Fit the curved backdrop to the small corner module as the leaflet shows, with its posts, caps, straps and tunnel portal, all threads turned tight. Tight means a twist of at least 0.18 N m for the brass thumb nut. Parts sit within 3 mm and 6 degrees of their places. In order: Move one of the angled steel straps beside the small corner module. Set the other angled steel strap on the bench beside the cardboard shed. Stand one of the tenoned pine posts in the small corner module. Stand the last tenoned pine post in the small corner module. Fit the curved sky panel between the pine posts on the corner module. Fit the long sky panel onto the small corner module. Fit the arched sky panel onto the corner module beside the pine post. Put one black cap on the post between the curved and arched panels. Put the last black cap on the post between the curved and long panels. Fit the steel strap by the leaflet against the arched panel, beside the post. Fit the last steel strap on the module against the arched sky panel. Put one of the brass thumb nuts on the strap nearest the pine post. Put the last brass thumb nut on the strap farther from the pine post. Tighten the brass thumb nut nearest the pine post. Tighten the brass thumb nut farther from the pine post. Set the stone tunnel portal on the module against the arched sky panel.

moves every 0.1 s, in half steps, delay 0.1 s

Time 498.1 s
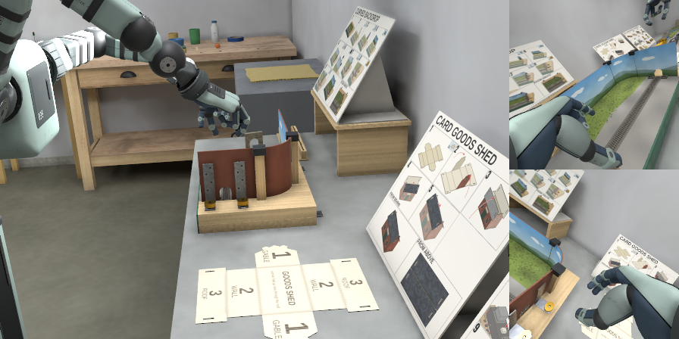C520 R481580537502595531600499496034t512516604i520562605m505563605r491534556e401492511 L468611653501588452405516526045t513501605i513423606m505464562r492466555e377554692

L547522578496468510500t500502499i500495499
L547522578494468511500r500500501
L548520580493468509500m500500501
L548520580492468508500
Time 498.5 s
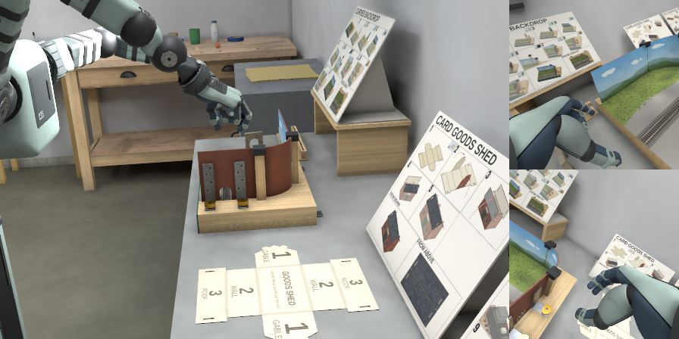C520 R482579536502595532600499496034t512516604i520562605m505563605r491534556e401491510 L479616671506585448400508502049t513503604i513419605m505463562r492466555e385554689

L547520578492468508500
L546520576492468508500
L542520569492470508500
L526522548495480504500
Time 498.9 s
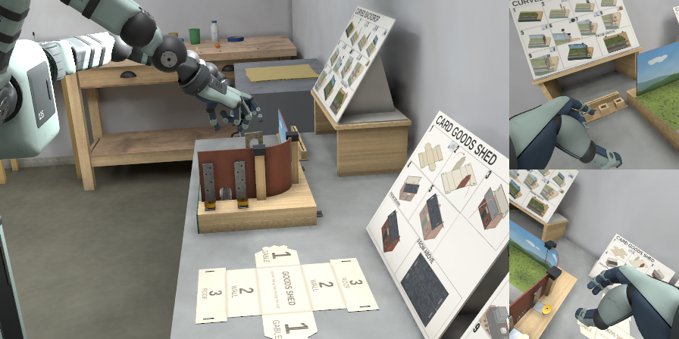C520 R482579537502595532600499496034t512516604i520562605m505563605r491534556e401491510 L489621688513582445402501478050t513503604i513418605m505463562r492466555e396558684

L512522523498490501500
L504516509500494500500
L501508502
L500504500
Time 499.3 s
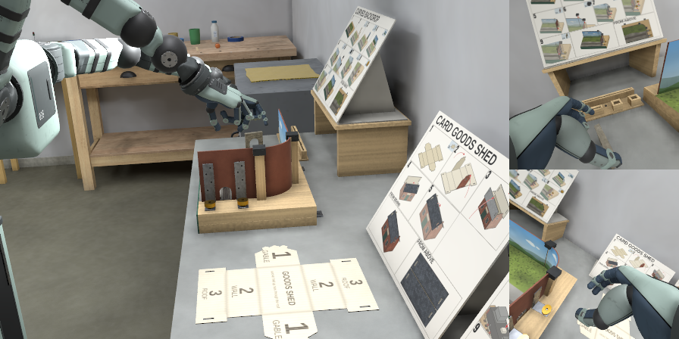C520 R482579537502595532600499496034t512516604i520562605m505563605r491534556e401491510 L491626692515582445404500473050t513503604i513418605m505463562r492466555e400562681

hold
hold
hold
hold
hold
